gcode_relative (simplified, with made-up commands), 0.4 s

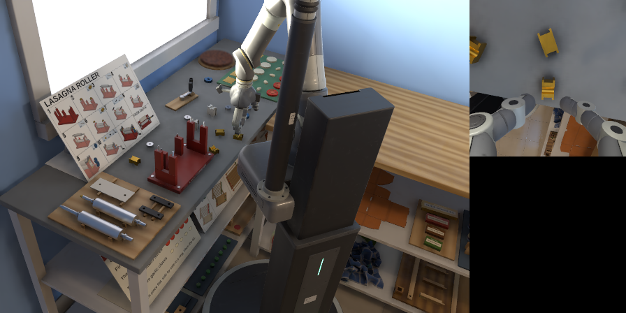R 442 29 926, 0 0 -100, 77 -64 0, 33, tips 0 -29 176, 30 125 157, 0 27 178, -30 125 157. Base. Camera -822 657 1870, 71 -35 -62, -38 -92 8

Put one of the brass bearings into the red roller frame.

G91 G1 X-2.7 Y-6.4 Z-22.3 A0.0 B0.0 C0.5 S33.3
